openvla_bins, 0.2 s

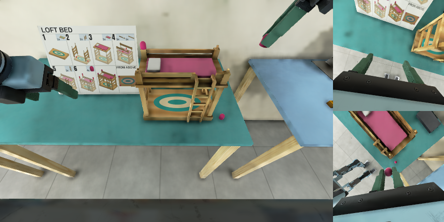R 225 -161 292, -25 45 85, 50 -70 52, 21. L -276 -40 328, -3 21 98, 100 -5 4, 84. Base. Head 0 53. Camera 505, 0 -60 -80

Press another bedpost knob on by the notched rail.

122 128 137 128 128 128 0 128 128 128 128 128 128 194 128 128 128 128 128
